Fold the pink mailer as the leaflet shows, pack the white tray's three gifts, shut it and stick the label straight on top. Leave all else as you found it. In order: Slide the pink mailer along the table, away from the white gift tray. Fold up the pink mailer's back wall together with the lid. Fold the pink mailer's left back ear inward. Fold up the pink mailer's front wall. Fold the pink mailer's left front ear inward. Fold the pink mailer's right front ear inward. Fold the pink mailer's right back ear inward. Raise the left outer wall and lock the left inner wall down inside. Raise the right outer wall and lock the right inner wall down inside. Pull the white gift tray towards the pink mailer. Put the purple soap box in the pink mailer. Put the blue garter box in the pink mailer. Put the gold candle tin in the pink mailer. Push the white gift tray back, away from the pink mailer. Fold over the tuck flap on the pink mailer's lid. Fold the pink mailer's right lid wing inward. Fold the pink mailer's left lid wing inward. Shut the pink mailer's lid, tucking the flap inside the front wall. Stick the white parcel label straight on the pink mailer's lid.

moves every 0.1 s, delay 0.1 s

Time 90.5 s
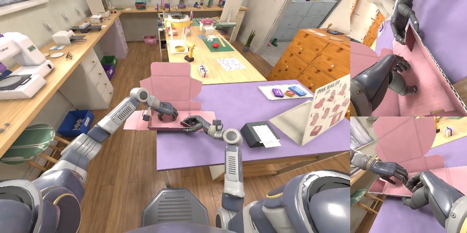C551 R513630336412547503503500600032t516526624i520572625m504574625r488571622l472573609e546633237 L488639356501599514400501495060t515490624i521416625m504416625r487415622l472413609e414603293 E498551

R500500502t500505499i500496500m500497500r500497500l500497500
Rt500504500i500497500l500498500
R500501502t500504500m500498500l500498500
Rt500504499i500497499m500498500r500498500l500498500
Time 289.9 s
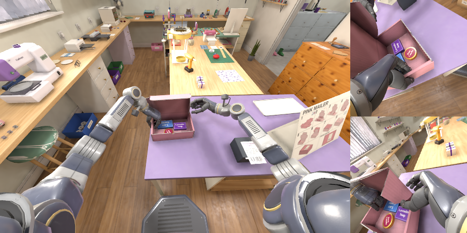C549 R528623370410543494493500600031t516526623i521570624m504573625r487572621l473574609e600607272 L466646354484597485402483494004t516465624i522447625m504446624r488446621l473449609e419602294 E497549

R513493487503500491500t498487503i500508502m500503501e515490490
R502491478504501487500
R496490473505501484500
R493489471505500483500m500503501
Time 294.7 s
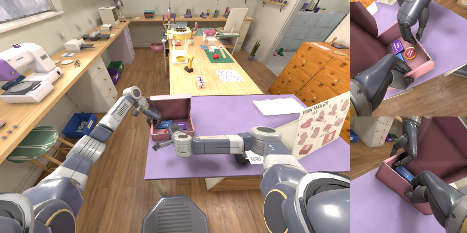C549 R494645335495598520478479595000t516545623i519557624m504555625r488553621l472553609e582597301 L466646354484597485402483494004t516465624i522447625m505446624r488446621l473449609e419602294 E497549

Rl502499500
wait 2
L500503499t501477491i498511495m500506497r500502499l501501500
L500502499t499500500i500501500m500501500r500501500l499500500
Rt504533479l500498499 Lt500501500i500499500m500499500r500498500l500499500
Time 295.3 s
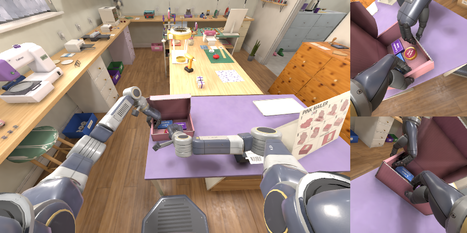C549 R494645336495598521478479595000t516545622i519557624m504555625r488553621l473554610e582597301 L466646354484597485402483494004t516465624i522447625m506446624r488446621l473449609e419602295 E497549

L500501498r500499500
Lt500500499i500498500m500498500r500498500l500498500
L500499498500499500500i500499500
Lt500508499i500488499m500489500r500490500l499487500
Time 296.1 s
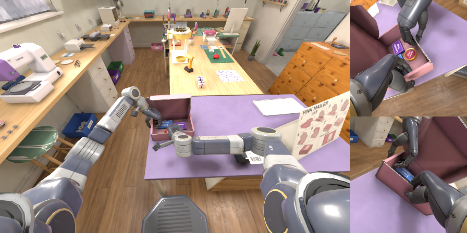C549 R494645335495598521477479595000t516545622i519557624m504555625r488553621l472554609e582597300 L466643353486598487401485492025t515474624i522434625m505435625r488435622l472435609e416603292 E497549

L494465490508498491500t500503500i500497500m500496500r500496500l500493500
L492471493504495490500t500508500i500492500m500491500r500491500l500491500
Rt504533480i501480490r500495498l501498499 L489479497499492490500l500494500
L487487499496490491500i500495500
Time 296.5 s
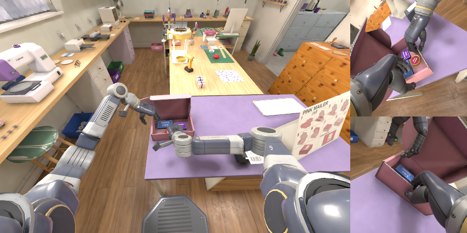C549 R494645336495598521478479595000t516545622i519557624m504555625r488553621l472554609e582597301 L464629350500600497401499487041t515481624i521426625m504425625r488425622l472423609e410606286 E497549

L485491500494489491500
Rt503533480i497481491r501495498 L484493501493488491500
L484494501492487491500
Ri495483492l500498499 L484495501492487491500
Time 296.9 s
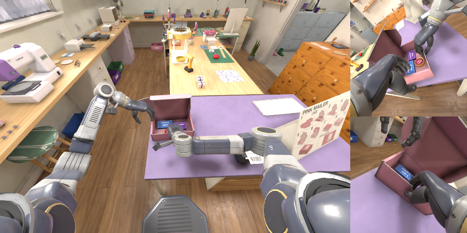C549 R494645336495598521478479595000t517544623i525556624m505554625r487553621l473553609e582597300 L458624350515598490405511470050t515486625i521421625m504421625r488421622l472419609e408608282 E497549

L483494501493487491500
L483494501493487491500
Ri495481491r501494498l502498499 L484495501492487491500
R500504499500500500500 L484495501492487491500
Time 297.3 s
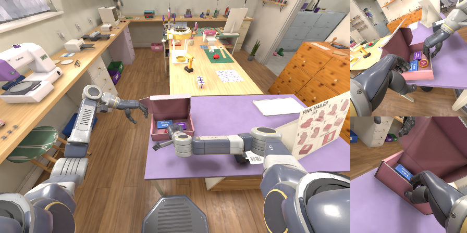C549 R494645336495598521478479595000t517545622i524557625m505555625r487553621l472554609e582597300 L451622350531594483416519450050t515486625i521421625m504421625r488421622l472419609e407610279 E497549

Rt502532481i499480490r501494497 L484494501492487491500e495503491
Ri503479490r501493497 L484494501492486491500e495503491
L485495501493487491500
L486496502493488491500
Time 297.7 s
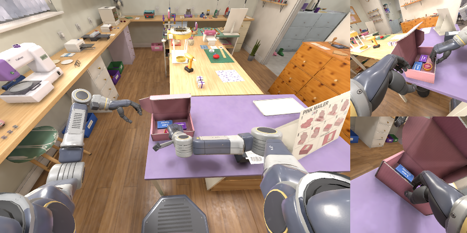C549 R494645336495598521477479595000t516545622i517556624m504555625r487553621l472554608e582597300 L445619351548586480431523431050t515486625i521421625m504421625r488421622l472419609e405612275 E497549

Rt501532481i500480490l501499500 L487497504493487491500
L489497506492487491500
L490498508492487491500
Ri503479490l501498499 L492500511492487491500
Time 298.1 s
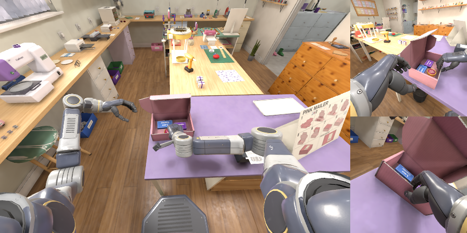C549 R494645336495598521477479595000t516545622i517556624m504555625r487553621l473554609e582597300 L439617353563575482449522417050t515486625i521421625m504421625r488421622l472419609e405614272 E497549

L494501513492486491500
L496502515493486491500
Rt501531482r502493497l500498500 L497502516493487491500
L498503517493487491500
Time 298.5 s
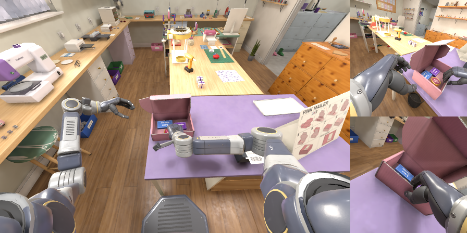C549 R494645336495598521477479595000t517545622i519557624m504555625r487553621l473554609e582597300 L437617359576564488471517406050t515486625i521421625m504421625r488421622l472419609e407615271 E497549

L498503517493487491500
L497503516493487491500
L498502517493487491500
L501503519493487492500
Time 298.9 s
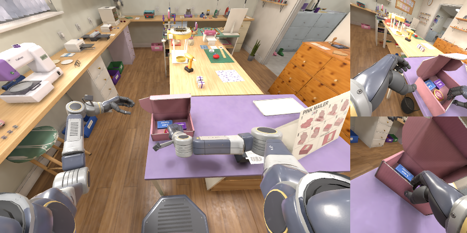C549 R494645336495598521477479595000t517545622i519556624m504555625r488553621l472553609e582597300 L436618367586551497492509401050t515486625i521421625m504421625r488421622l472419609e409617271 E497549

L503503522494486493500e504501502
Rt499531482i500480490 L508503530497485496500e505499506
L512504535499486499500
L509502524500491500500
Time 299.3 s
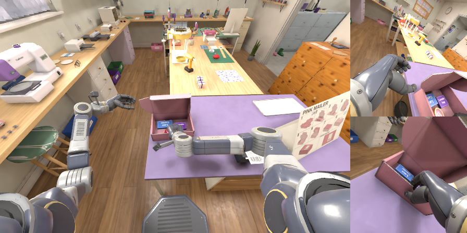C549 R494645336495598521477479595000t517545622i521557624m504555625r488553621l472553609e582597300 L437619378590543512513500401050t515486625i521421625m504421625r488421622l472419609e412617273 E497549

Ri497482492
hold
hold
L512504497
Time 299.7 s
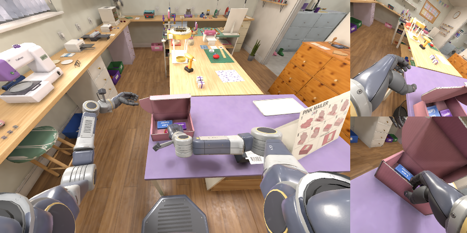C549 R494645336495598521478479595000t517545622i522557625m505554625r488553621l473553609e582597300 L440620385589542519521500402050t515486625i521421625m504421625r488421622l472419609e413617275 E497549

L524509494500499500500
L527509491
Rt498530483i498481491r501493496l501498499 L523507487500501500500
L516505481500504500500
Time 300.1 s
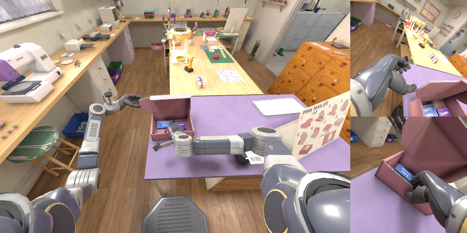C549 R494645336495598521477479595000t517545622i522557625m505555625r488553621l473553609e582597300 L447623383588542520522500402050t515486625i521421625m504421625r488421622l472419609e417620271 E497549

L512504475500506500500
Rt497532482i492485493m500490495r500495497 L513504474500508500500
L517505476500508500500
Ri493483492 L522503482500506500500
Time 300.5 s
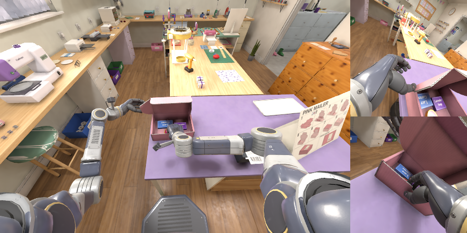C549 R494645336495598521478479595000t517544623i527556625m504554624r488552621l473552608e582597300 L453625373590543513514500401047t515483624i521421625m504421625r488421622l472419609e419624266 E497549

Ri495480490l502498499 L526500489t500506500
L528497497t500507500
L526496504t500506500i500502500m500502500r500501500l500501500e501499505
Ri491482491l501499500 L520495508
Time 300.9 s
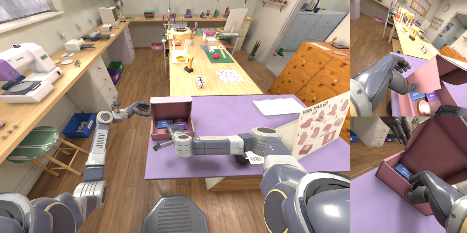C549 R495645336495598521478478595000t517544623i529556625m504554625r487552620l474552608e582597300 L463625368590543508509500400048t514484624i521421625m504421625r488421622l472419609e423627263 E497549

L514496508t501497500i500504500m500504500r500503500l500503500
Rt498531482i493480490 L509498505t502490500i500504500m500502500r500503500l500503500
Rt500529484i497477489m501488494 L506499502t503478497i500509499m500504499r500505500l500505500
L504499501t504466491i499516496m500508497
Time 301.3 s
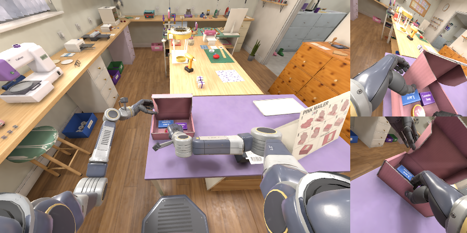C549 R494645336495598521478479595000t514545622i520558625m503555625r487552620l474552609e582597300 L470624371590543507508500400045t514484624i521425625m504424625r488423622l473421609e423625266 E497549

L503499501t504465488i499518495m500511497r500506500l500506500
L503499500t503479492m500507498
Rl499499500 L504499500t500496500i500513498m500507500r500506500l500505500
L504500500i500513497m500507499r500507500l500507500
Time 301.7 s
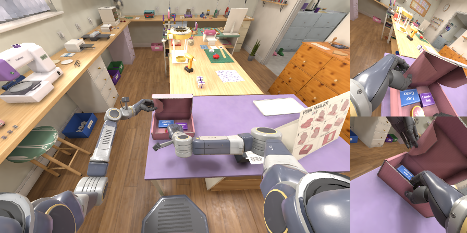C549 R494645336495598521478478595000t515545622i522558625m503554625r487552620l474552609e582597300 L471624372590543508509500400006t517455617i520435623m504433623r488429622l473428609e423625266 E497549

L505500500t500494498i500513496
Ri497477488l499501500 L505500499t501488495i500512496m500505499
L506500499t502483492i500512496m500504499
L506500499t502481490i500513495m500505498
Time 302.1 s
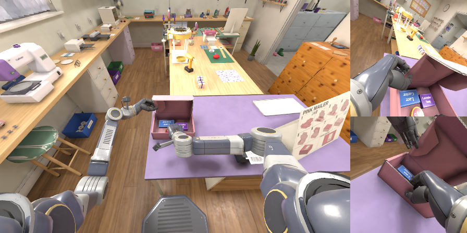C549 R494645336495598521478478595000t515545622i522558625m503554625r487552620l473552609e582597300 L472624372590543508509500400001t516456619i521441623m504438623r488436622l473434609e423625267 E497549

L506500499t502478489i499518493m500510497r500507497l500502500
L506500500i499519493r500508497l500505500
L506500500m501511497l500505500
L506501499t503477488i499520492m501512496r501506498l500505500
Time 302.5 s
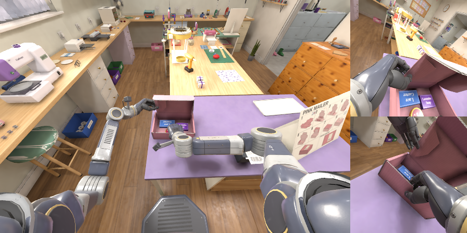C549 R495645336495598521478479595000t515545622i522558625m503554625r487551620l472552609e582597300 L473624373590543509509500400000t516455619i521442624m504439623r487437621l473438609e423625268 E497549

Ri497476488m502488494r501497499 L506501498t503475487
L506501498m500512495l500502500
Li500521491m500513495l500502500
hold
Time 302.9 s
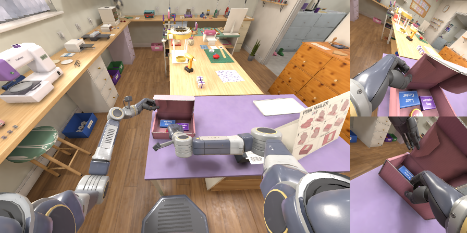C549 R495645336495598521479479595000t515545623i522558625m503553625r488551620l472552609e582597300 L474623373590542509509501400000t515455620i519442624m504440624r488437621l473441609e423625268 E497549

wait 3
Li501522490m501514493
hold
hold
Rt501529483i498475487 Lt503474486i497520490m502514493
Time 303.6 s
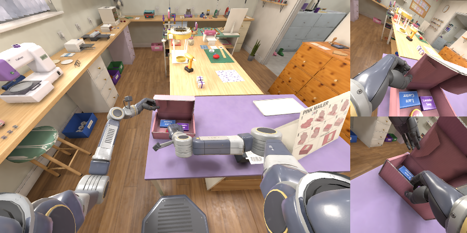C549 R495645336495598521479479595000t515545623i522558625m504553625r488551620l472552609e582597300 L474623374590542509509501400000t515456621i523443624m503440624r488438621l473443609e423625268 E497549

hold
hold
hold
L506501497499502500500t502480491i496515493m500512494r500504499
L507501496499503500500t501487495i497511496m500509496r500503499
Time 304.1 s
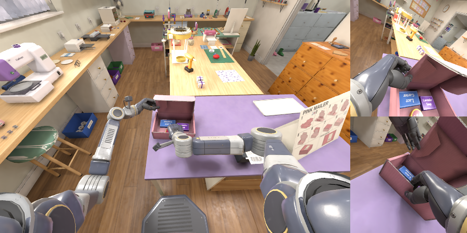C549 R495645336495598521478479595000t515545622i520558625m504553625r488551620l472552609e582597300 L474623373590542509509501400000t515456621i524444624m504440624r488438621l473443609e423625268 E497549

L507501496499504500500t500496499i499504499m500503499r500501500
L508502496499504500500t501500500i501500500m501500500r500500499l500499500
L508502496500504500500t501501500i501498500m501499500r500499500l500498500
Rt501529484m501489493r500499500 L508501496500504500500t501500499i501500499m500501499r500501499l500499500
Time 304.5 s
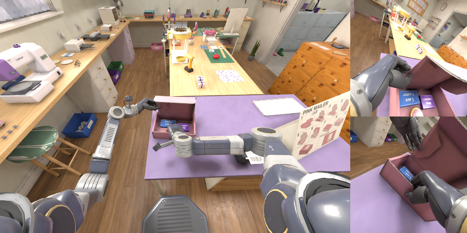C549 R495645335495598521478479595000t515545622i520558625m504553625r488550620l472552609e582597300 L475623373590542505505501400002t515457621i523442625m504439625r488436622l473443609e423624269 E497549

L507501497499504500500t501500499i501500499m500500499r500501500l500498500
L506501497499504500500t501503499i501498499m500498499r501498499l500496500
L506501497499504500500t501515502i499489500m500490500r501493500l500488500
L506500497500503500500t501515503i498492501m500493500r500494500l500492500
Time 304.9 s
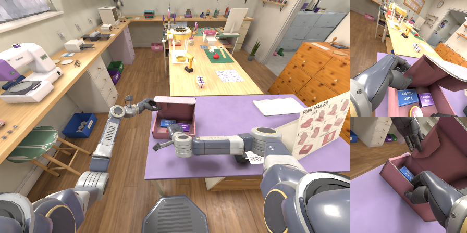C549 R495645335495598521478479595000t515545622i520558625m503553624r488550620l472552609e582597300 L477624372591542500500501400007t514460621i525439625m505436625r488433622l473440609e423623271 E497549

L504500498500503500500t501521503i496488501m499489500r500490500l500490500
L501500498t501517501i496492500m500495500r499492500l500493500
Ri500474486m502488493 L495499497500502500500t501518500i496489499m500495500r499493500l500490500
L488499496500502500500t501513500i499497500m500499501r500498500l500490499
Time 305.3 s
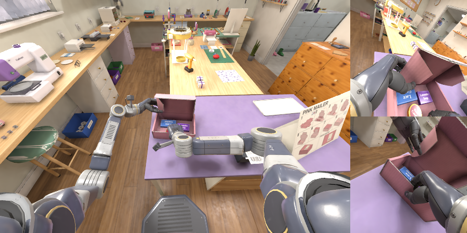C549 R495645336495598521478479595000t515545622i520558625m503553624r488550620l472552609e582597300 L478624372590543497496500400042t515482624i521425625m504424625r488422622l472428609e423623272 E497549

L482498497t500505500i501498500m500498500l500491500
L478498497t499493500i501503500m499500500r500503500l500499500
L472498498t500482499i501505500m500504499r500506500l500506500
R499502500t501523489i500480491m503490495 L469499500t501468494i500513498m500509498
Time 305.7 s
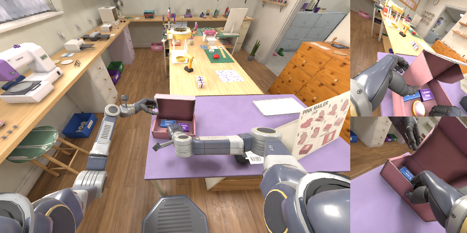C549 R494645336495598521478479595000t515545622i520558625m502553624r488550620l472552609e582597300 L470623370590543495494500400052t515488624i521421625m504422625r488422622l472419609e420622271 E497549

R499501500t500508497i500493497m501497498r500499500 L471500505t504458486i500522495m501513497l500503500
R499500499t500499500i500501500m499501500r500501500l500501500 L477503509500501500500t503466487i499520495m500514497r500503500l500503500e489489511
R500500499t500498500i501502500m499502500r500503500l500503500 L485507513500502500500t498514505i500495502m500498501
Rt500500499i500499500m499500500r500501500l500501500 L492509515500503500500t497526510i500491504m500497503r500504500l500504500
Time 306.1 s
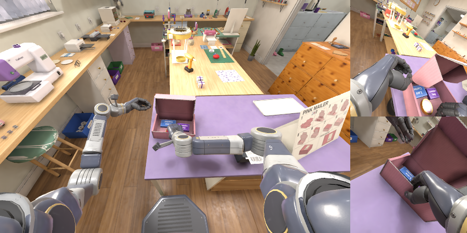C549 R494645336495598520478479595000t515544623i519559625m503554625r488550621l472553609e582597300 L459624373590542495494500400000t518449614i521441621m504435623r488426622l472424609e417619273 E497549

R500499499t500499500i500501500m500501500r500502500l500502500 L497510517500504500500i501492503
Rt500495500i500504500m499505500r500505500l500505500 L498511518500503500500t499507503i501500501m500502501r500504500l500504500
R500498499t500486501i501511500m500510500r500512501l500510500 L499511517500503500500t500496500i500501500m500499500r500503500
R501496499t500491501i501506500m500505500r500506500l499508500 L500511516500503500500t500497500i500503500m500503500r500503500l500503500
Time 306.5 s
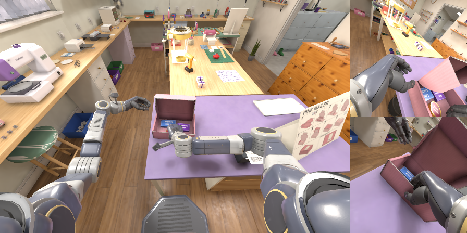C549 R494645335495598520478479595006t515539623i520563625m502558625r488555620l473557609e582597300 L457629381590542489488500401027t515474624i521432626m504432625r488431622l472429609e417611285 E497549

R501493499t500488501i501508500m502509500r500507500l500510501 L503511515500503501500t501493498i500504499m500503499r500503500l500503500
R501489500t500494501i501502500m501505500r500507501l500508500 L507512512500503501500t500500501i500503500m500503500r500503500
R500481499t500492501i500503501m502508501r500511501l500509500 L513513507500504500500t500497500i500502500
R500473499i500501500e499488508 L518514503501504500500t501492498i500505499m500502500
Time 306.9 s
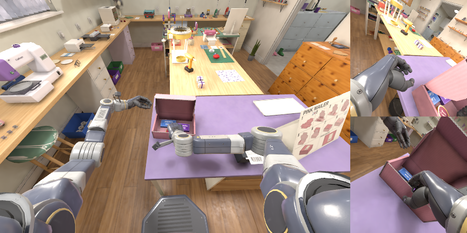C549 R494642335495598521478479595027t515527624i521571625m503567625r488564621l472568609e582596300 L458634387589542485483500401018t515468624i521436625m504435625r488434622l472433609e420604293 E497549

R500468499t500495500i500502500m501505500r500506500l500505500e498485510 L523514500501504501500t500502500i500499500m500501500
R500465499e498485509 L524513496500504501500i500498500
R500463501500501500500t500496500i500503500m500504500r500504500l500504500e496485508 L521510494500504500500
R500462505500502500500t500496500i500503500e494484510 L517507493500503500500
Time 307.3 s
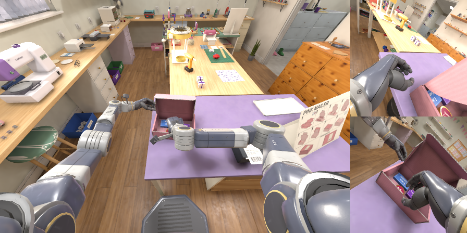C549 R494629335495598520478479595036t515522624i521573625m504573625r488573622l472575609e581591304 L467640387588542479477500403017t515468624i521436625m504436625r488435622l472433609e427597300 E497549

R500460509500503500500t500495500i500504500m500504500r500504500l500504500e492482511 L511504493
R500459511500504500500i500503500r500503500l500503500e490479512 L506501493
R500458511500504500500t500497500i500503500m500503500r500503500l500503500e489480511 L504500493
R500457511500504500500t500498500m500502500r500503500l500502500e490479510 L503499494
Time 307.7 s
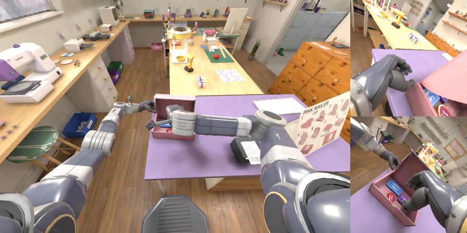C549 R494611339496598520482479596045t515517624i521577625m504577625r488577622l472580609e578582309 L472643385587542476474500403020t515471624i521435625m504436625r488435622l472433609e429600299 E497549

R501456511t500498500r500502500e492476509 L503499495
R501456512i500501500m500501500l500501500e495474508 L502498496
R501464519499499499500e496479505
R499474528497498499500e495485504
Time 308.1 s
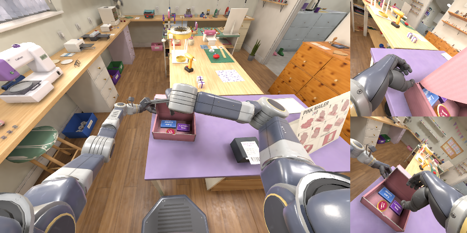C549 R495592345497598520486479597050t515515624i521579625m504579625r488580622l472581609e575572313 L473643384587542476474500403020t515471624i521435625m504436625r488435622l472433609e428603296 E497549

R499484538496498499500e495489503 L501499498e500497503
R499490545496498498500e492491503 Le501496503
R500492548496498498500e489491504
R500496544496498498500e487493504
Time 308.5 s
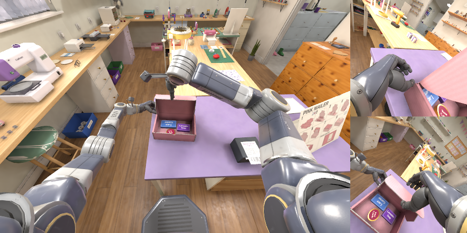C549 R494584361499599514482486597050t515514624i521579625m504579625r488580622l472582609e572566315 L473643384587542476474500403020t515471624i521435625m504436625r488435622l472433609e428603296 E497549

R500505528497498499500e489499503
R499513510e495506501
R500511501500500500500
hold
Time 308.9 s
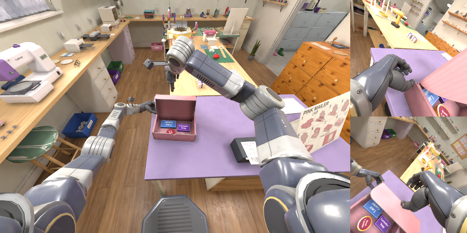C549 R494586373500600508479492598050t515514624i521579625m504579625r488580622l472582609e568565316 L473643383587542476474500403020t515471624i521435625m504436625r488435622l472433609e428604296 E497549

hold
hold
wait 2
L501498497
hold
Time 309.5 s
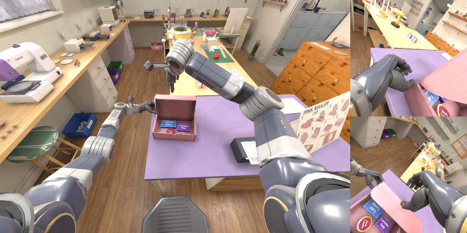C549 R494587373500600509480492598050t515514624i521579625m504579625r488580622l472582609e568566316 L473643383587542477474500403020t515471624i521435625m504436625r488435622l472433609e428604296 E497549

hold
hold
R497506492500501500500 L506498497500501500500
R494512485500502500500 L511498495500502500500
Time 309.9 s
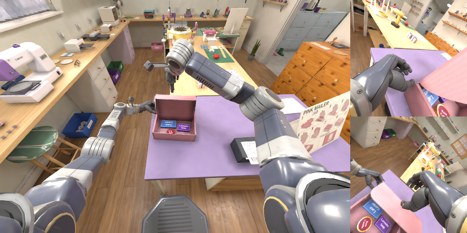C549 R494587373500600509480492598050t515514624i521579625m504579625r488580622l472582609e568566316 L473643383587542477474500403020t515471624i521435625m504436625r488435622l472433609e427604295 E497549

R494515482 L511499495500502500500
R496516481500501500500 L508499496
R498519480 L504499497500501500500
R499521479e505511497
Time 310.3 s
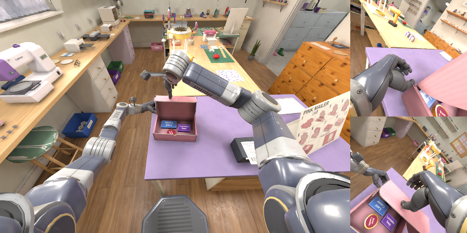C549 R491593367501600509482491598050t514514624i521579625m504579625r488580622l472582609e568570315 L477642382587542474472500404020t515470624i521435625m504436625r488435622l472433609e429605295 E497549

R499522480
R499523482t501500500
R499525483
R499525484502500500500
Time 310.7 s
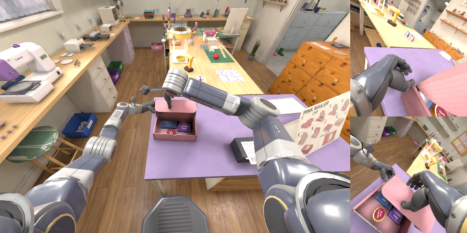C549 R491602359501600509482492598050t514515624i521579625m504579625r488580622l472582609e570575314 L477642382587542474471500404020t515470624i521435625m504436625r488435622l472433609e429604296 E497549

R499524483505500499500
R499523483509500499500e504512495
R499522484514500499500t501500501i500499500
R500521484517500499500
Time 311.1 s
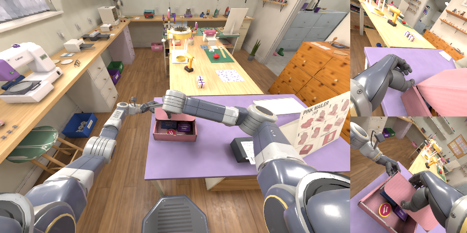C549 R490613352502599516482484597052t515513624i521580625m504579625r488580622l472582609e572582312 L477643382587542474471500404020t515470624i521435625m504436625r488435622l472433609e429604296 E497549

R500521485519500498500 Lt500502501
R500522488519500498500t500506500i500498500m500499500r500494500l500494500
R499522489519500499500t500509499i500496500m500498500e495512496
R499521489518500499500
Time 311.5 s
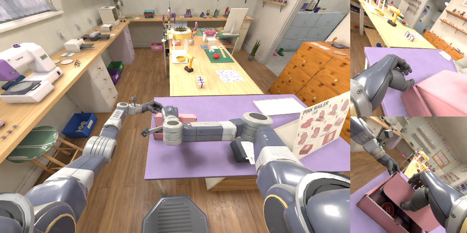C549 R490621346504591541481460590054t515511625i521579625m504579625r488579622l472581609e571588309 L477642382587542474471500404020t515470625i521435625m504436625r488435622l472433609e429604296 E497549

R499519489514500499500
R499518490510500499500 Lt500502500
R499512493506500499500t501505500
Lt501502500
